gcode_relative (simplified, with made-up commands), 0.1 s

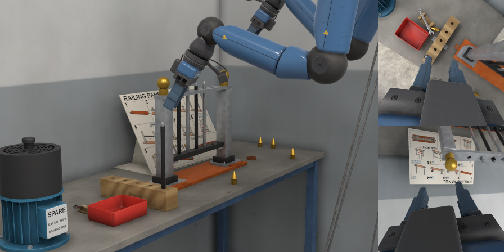R 613 -219 442, 55 19 -81, -32 95 0, 56. L 529 303 288, 46 20 -87, 42 -91 1, 36. Base. Camera -434 1479 483, 60 -78 -17, -79 -61 -1

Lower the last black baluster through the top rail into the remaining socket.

T2 G91 G1 X-3.0 Y9.5 Z-2.7 A0.3 B0.1 C2.0 S36.2
